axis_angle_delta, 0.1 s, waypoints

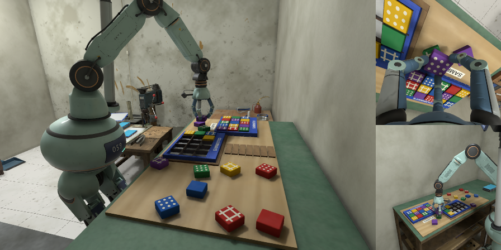R 367 318 89, 0 0 -100, 2 100 0, 48, tips 0 -30 145, 29 15 146, -29 15 146. Base. Camera 600 -721 366, -27 92 -29, 96 27 -5

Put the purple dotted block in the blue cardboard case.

position: 0.8 -9.9 0.1; rotation: -0.79 -0.16 -0.59 0.9; gripper: 3.3; thumb: 0.0 1.2 -0.4; index: -2.0 -0.9 -0.8; middle: 1.9 -0.9 -0.7
base: 0.0 0.0 0.0
